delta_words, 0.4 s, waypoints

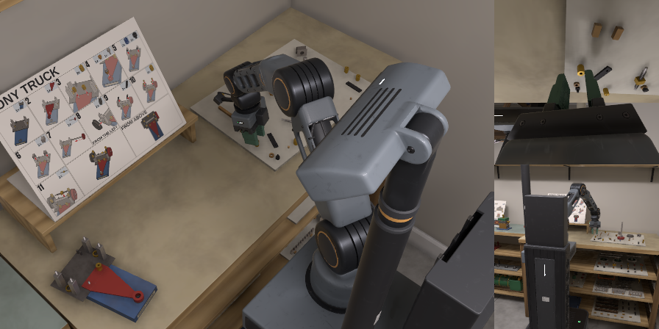R 21 1132 1077, 18 98 -9, 44 0 90, 28. Base. Camera 1186, 0 76 65, 100 0 0

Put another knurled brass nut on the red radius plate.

R right 6 down 4 away 8 tipaway 0 B500500500
